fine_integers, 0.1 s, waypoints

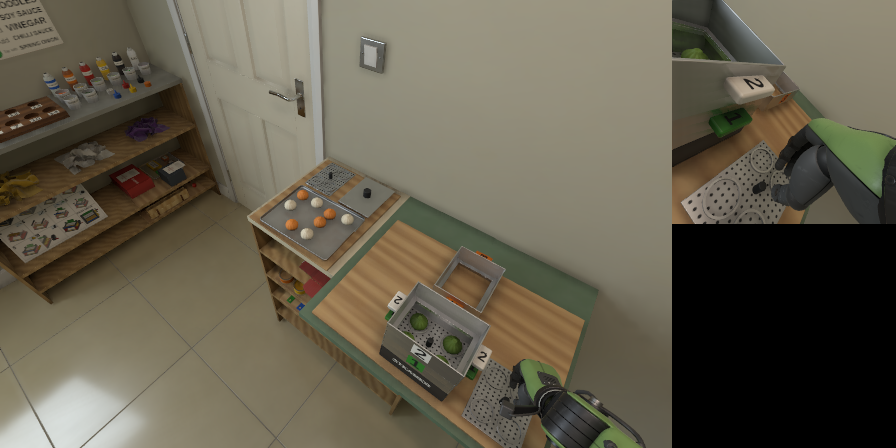R 278 -403 91, -5 -5 -100, 88 -47 -2, 18, tips 15 30 124, 23 63 125, 6 63 125, -10 40 66. Base. Camera 128 -10 822, 67 -8 -74, -11 -99 0
27772,-40327,9126,26776,16056,-1005,1796,1453,3028,12413,2326,6306,12532,637,6342,12518,-1004,3995,6566,0,0,0

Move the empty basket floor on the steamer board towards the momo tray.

27796,-40313,7171,26619,16652,-19,1745,1450,3019,12415,2322,6292,12531,635,6348,12516,-1004,4002,6552,-36,0,-4
